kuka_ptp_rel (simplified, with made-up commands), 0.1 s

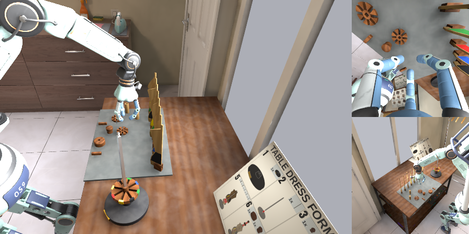R joints -33 28 93 -9 60 97, 404 251 132, -10 -12 -99, 51 -86 6, 32, tips 0 -24 147, 21 12 147, -21 12 147. Torso joints 226. Base. Camera 554 -508 717, 8 79 -61, 100 -4 7

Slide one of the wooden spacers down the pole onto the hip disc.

PTP_REL {A1 -1.25, A2 1.97, A3 -2.40, A4 0.31, A5 -0.73, A6 -3.21}
GRIP(32.9)
